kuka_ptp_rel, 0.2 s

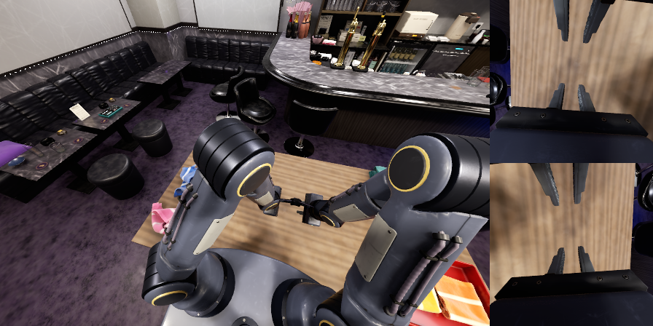R joints -34 35 -37 135 -53 -16 -35, 401 -137 164, 41 24 -88, 90 0 43, 26. L joints -58 49 -28 124 -13 -6 -42, 400 -36 164, 42 -24 -88, -90 0 -43, 26. Torso joints 592. Base. Camera 47 19 822, 63 16 -76, 25 -97 0

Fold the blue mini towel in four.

R: PTP_REL {A1 0.01, A2 -0.09, A3 -0.12, A4 0.14, A5 -0.01, A6 -0.12, A7 -0.12}
L: PTP_REL {A1 -0.27, A2 0.03, A3 -0.10, A4 0.04, A5 0.12, A6 0.02, A7 0.07}
SET_base({forward 14.4, left 38.8, turn_left -0.01})
